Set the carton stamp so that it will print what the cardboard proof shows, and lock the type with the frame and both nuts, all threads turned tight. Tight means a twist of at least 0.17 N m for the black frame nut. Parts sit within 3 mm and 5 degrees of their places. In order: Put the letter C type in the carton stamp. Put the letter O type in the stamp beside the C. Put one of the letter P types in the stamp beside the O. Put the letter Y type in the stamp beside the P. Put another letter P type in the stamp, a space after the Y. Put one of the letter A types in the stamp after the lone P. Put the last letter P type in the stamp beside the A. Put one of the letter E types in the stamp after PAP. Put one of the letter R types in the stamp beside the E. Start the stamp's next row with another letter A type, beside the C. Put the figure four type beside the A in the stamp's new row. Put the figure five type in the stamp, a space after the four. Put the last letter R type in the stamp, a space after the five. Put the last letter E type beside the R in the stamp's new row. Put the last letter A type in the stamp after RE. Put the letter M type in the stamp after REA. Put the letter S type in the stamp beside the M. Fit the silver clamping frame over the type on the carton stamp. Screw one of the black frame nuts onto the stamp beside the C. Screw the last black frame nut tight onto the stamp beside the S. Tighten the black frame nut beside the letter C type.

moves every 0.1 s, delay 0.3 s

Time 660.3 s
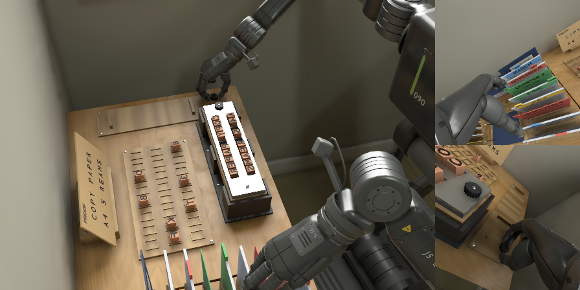C549 R502754522500600499403500476028t515525624i523569625m506569625r490540566l478539560e581666568 L531676337501600500592499538096t515512623i521394624m504394625r487393622l472396602e609677320

Ri500496500m500495500
Rt500504500i500496500m500495500
Rt501505499m500498499
Rt502516495i499492498m500493497r500500497l500500498
Rt503527490i498487495m500489494
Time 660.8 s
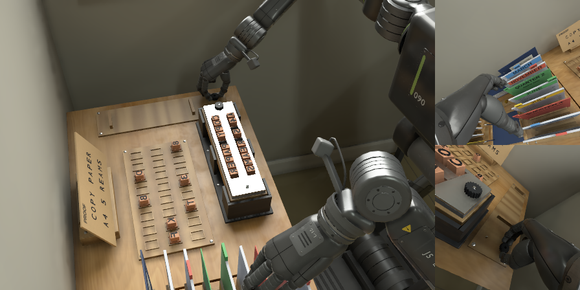C549 R502754522500600499403500476021t515528624i524564625m506564625r490540566l479539560e581666568 L531676337501600500592499538096t515512623i521394624m504394625r487393622l472396602e609677320

Rt503528488i498485494m499487494r500500497l501500497
Rt503529488i497484494m499485493r500500497
Rt504529488i497484494r500500497l501501498
Rr500500497l500500498
Rr500500497l500500498
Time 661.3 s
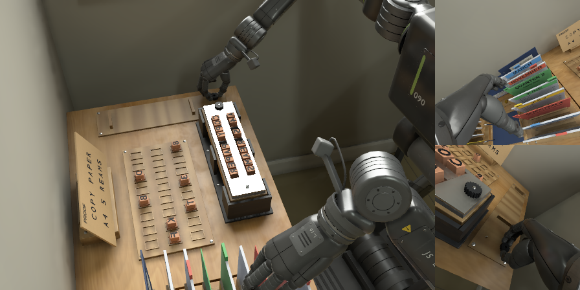C549 R502754522500600499403500476015t515532623i524562625m506563624r490540563l479539557e581666568 L531676337501600500592499538096t515512623i521394624m504394625r487393622l472396602e609677320

R501495499t503527489i498485495m500486494l500500498
R500487500t503526490i498486495m500487495r500501497l500501498
R500474500t503525490l500501498
R500461500t503523491i497488495m500488495l500501498
R501452499500499500500t503522492i497488496r500501499
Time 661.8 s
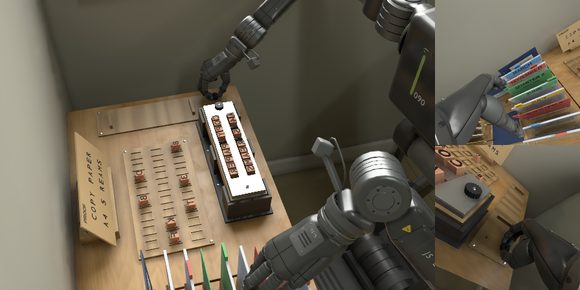C549 R502753522500600500403500476015t515532624i524561625m506562624r490540559l479540554e581667568 L531676337501600500592499538096t515512623i521394624m504394625r487393622l472396602e609677320

R501444498500496500500t503521492i497489496m500489495l500501499
R503450487500493500500t502520494m500490496r499501499e509503502
R507466468500492499500t503522492i498488496m500489495r499501499e495502499
R510483450501492499500t503525490i498486495m500488494r499501499e481500495
R511492442501492500500t503525491m500488495
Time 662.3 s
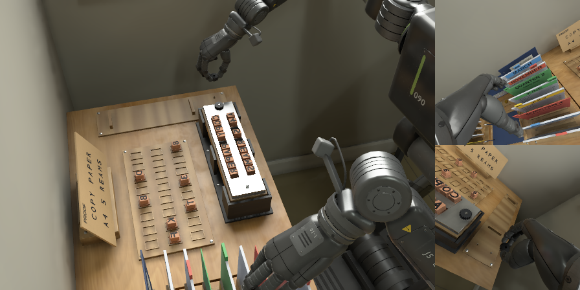C549 R502732521499600499404499473016t515531624i524562625m506562625r490542557l478541551e589667571 L531676337501600500592499538096t515512623i521394624m504394625r487393622l472396602e609677320

R511497440500492500500i497487495r500501500
R512499441500492500500t504527490i496486495m499487495
R512500440500492500500t504526490m499487494
R512499441500492500500t504525490i497487495
R512499441499492500500t503524491m500488495
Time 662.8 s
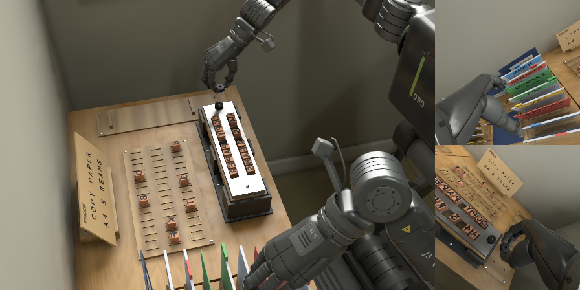C549 R507725497500600500409500460016t515531624i524561625m507562625r490543556l478542551e580666568 L531676337501600500592499538096t515512623i521394624m504394625r487393622l472396602e609677320

R512499441499492500500e456492470
R512499441500492500500e455491465
R512498441500492500500t503524491e456493460
R513499442500492500500e459495457
R513498441500492500500
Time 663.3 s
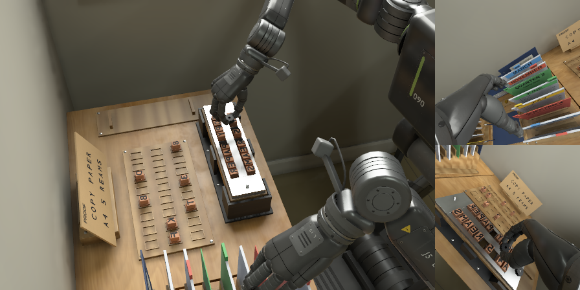C549 R513726468500600500415500447016t515531624i523562625m506562625r490543556l478542551e560663557 L531676337501600500592499538096t515512623i521394624m504394625r487393622l472396602e609677320

R512499443500493500500
R511498445500493500500
R511500451499494500500
R509502459499495500500
R507507473
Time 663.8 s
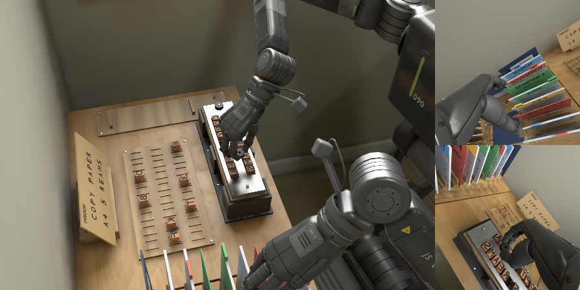C549 R519726439501600501423501437016t515531624i523562625m506562625r490543556l478542551e539660534 L531677337501600500592499538096t515512623i521394624m504394625r487393622l472396602e609677320

R504510486
R502510496
hold
hold
hold
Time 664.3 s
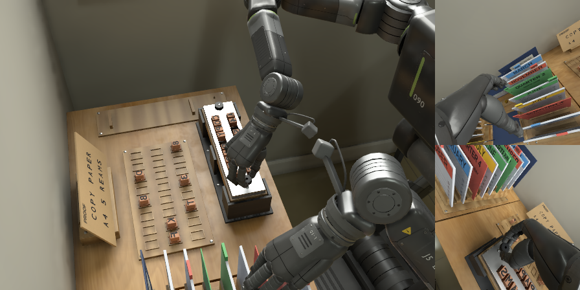C549 R522729423501600500426501432016t515531624i523562625m506562625r490543556l478542551e532662518 L531677336501600500592499538096t515512623i521394624m504394625r487393622l472396602e609677320

Rt503523491i498487495m500489495
hold
R501499501
hold
Rt503525491m499488495
R501499501
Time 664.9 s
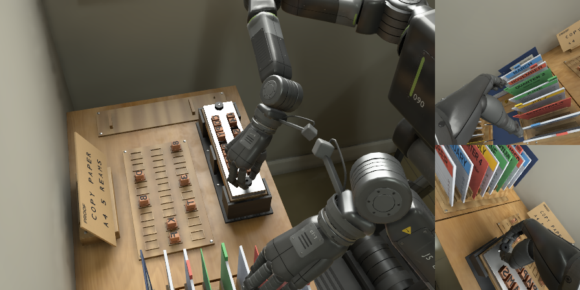C549 R522730423501600500426501432016t515531624i523561625m507562625r490543556l478542551e531663517 L531677336501600500592499538096t515512623i521394624m504394625r487393622l472396602e609677320

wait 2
R501501501
R502504501
R502505501
R502504500e499498497
R501504500e499498497
R501505501e500502498
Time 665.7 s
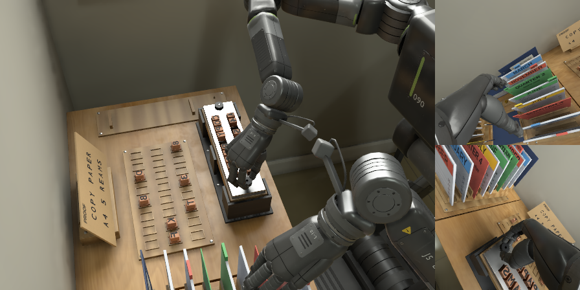C549 R522731424501600500426501432016t515531624i523561625m506562625r490543556l478542551e532664517 L531677336501600500592499538096t515512623i521394624m504394625r487393622l472396602e609677320

R500504501
R500502501500503501500
R501501501501522500500
R501501501501544500500
R501501500501557500500
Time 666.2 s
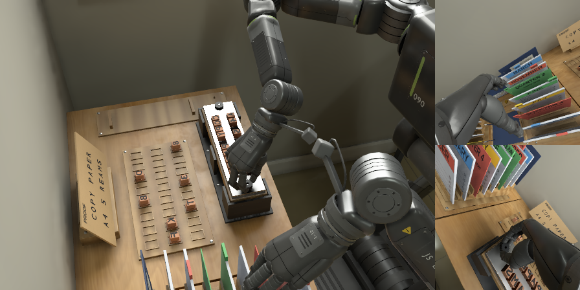C549 R523733423501600500426501432016t515531624i523561625m506562625r490543556l478542551e531664517 L531676336500600500592499538096t515512623i521394624m504394625r487393622l472396602e609677320

R501501500501560501500
R501501500501559500500e494505444
R501501500501559500500e497488442
R501501500501560500500t506525490e501474443
R502501500501560501500e505469447
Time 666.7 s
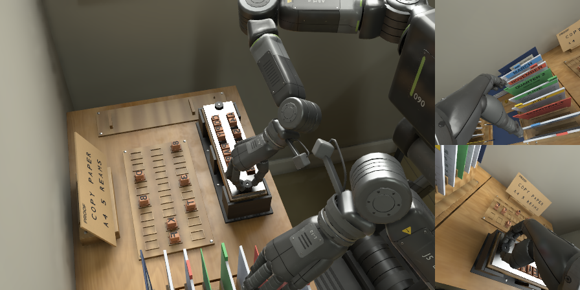C549 R523733423501600500400501494016t514531624i523561625m506562625r490543556l478542551e528670500 L531677336501600500592499538096t515512623i521394624m504394625r487393622l472396602e609677320

R501500500501560501500e508474454
R501500500501560500500t506526490i498487496e508485464
R501500500500560500500t505527489i498486495m499487494
R501501500500560500500i498485495m499486494e504505484
R500501500500560500500t505526490e503504491
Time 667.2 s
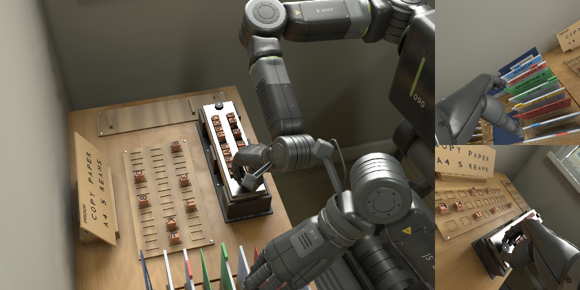C549 R522733423500600501443500582016t514531624i523561625m506562625r490543556l478542551e529659475 L531677336501600500592499538096t515512623i521394624m504394625r487393622l472396602e609677320

R500500500499560500500m500487494
R501501500499560501500
R501501501499559500500t504524491i497486495
R500501501500560500500t504523492m500488495
R500501501500561500500t503523492i497487495
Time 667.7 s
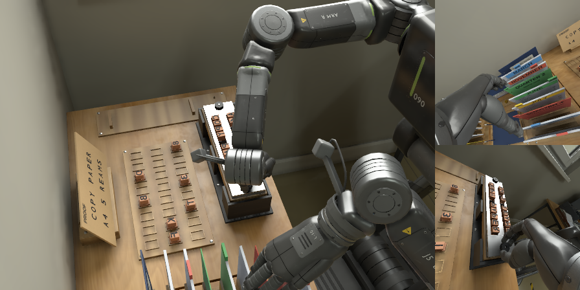C549 R522733423500600501540499592015t515532624i525562625m505562625r490543556l478542551e531660468 L531677336500600500592499538096t515512623i521394624m504394625r487393622l472396602e609677320

R500501501499560501500t503522492m500489495
R500501501499560501500
R500501501499560500500t504522492
R500501501499560500500
R500501501499561500500
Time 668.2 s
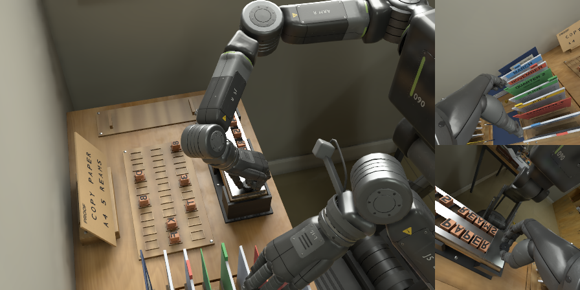C549 R522734423500600501599500515015t515531624i525561625m506562625r490543556l478542551e528665482 L531677336500600500592499538096t515512623i521394624m504394625r487393622l472396602e609677320

R500501501500559500500t504524491
R500501501500555500500
R500501501500550501500
R501501500499539501500e506472513
R501500500499522500500
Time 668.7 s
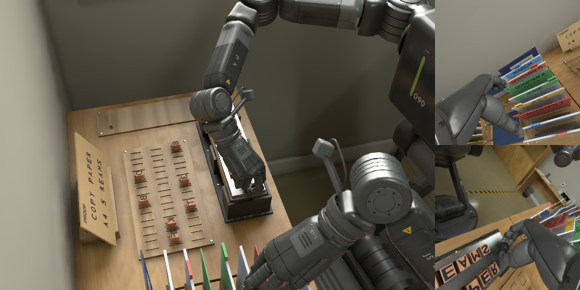C549 R522734424500600501565501424016t515531624i525561625m506562625r490543556l478542551e529662508 L531676337500600500592499538096t515512623i521394624m504394625r487393622l472396602e609677320

hold
hold
hold
Rt503520493i497489496m499491496
Rt501508498i499496499m500496499
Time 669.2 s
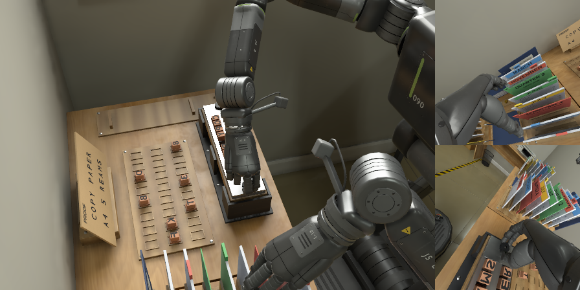C549 R522734424501600501517501401015t515531624i525561625m506562625r490543556l478542551e532653515 L531677337501600500592499538096t515512623i521394624m504394625r487393622l472396602e608678320

Rt500499500i500501500m500501500
Rt500499500
Rt500499500i500502500m500502500
Rt500499500i500502500m500503500
Rt500495500i500505500m500505500r500500501l500500501
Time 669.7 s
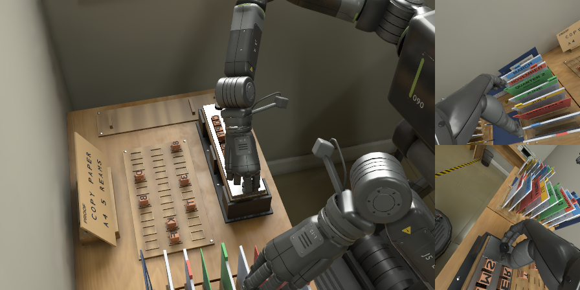C549 R523734424501600501517501401019t515529624i525563625m506563625r490543556l478542551e532653515 L531676336500600500592499538096t515512623i521394624m504394625r487393622l472396602e609677320

Rt500495500i500505500r500498503l501498503
Rt500497500i499504500r500497504l500499503
Rr500498507l501498505
Rm500501500
Rr500500504l500500503
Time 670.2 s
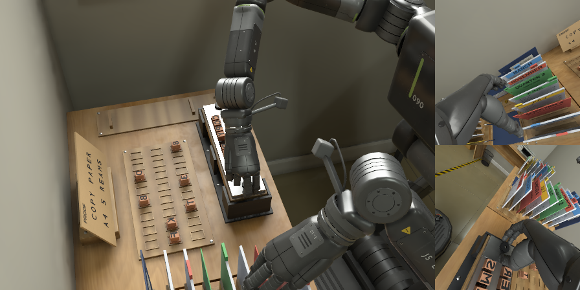C549 R522734424501600501517501401029t515524624i525568625m506568625r490542558l478541553e532653515 L531677336501600500592499538096t515512623i521394624m504394625r487393622l472396602e609677320

R501499501500498500500r500500502l500500502
R500500501500483500500r500500502
R500500501500466500500l501500501
R500499500499453500500l501500501
R501498499499445500500
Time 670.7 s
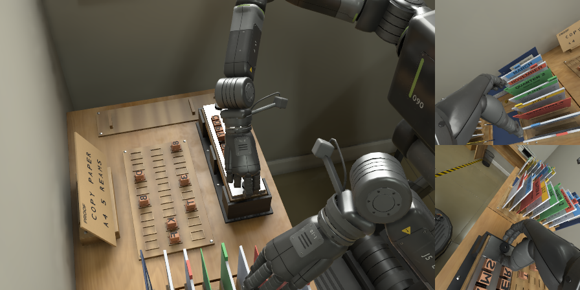C549 R522734424500600501520501402030t515524624i524569625m506569625r490540565l478539558e532653515 L531676336500600500592499538096t515512623i521394624m504394625r487393622l472396602e609677320

R501499499500440500500
R501499499500439500500
R501499499500439499500
R501499500500439500500
R501499500500439500500
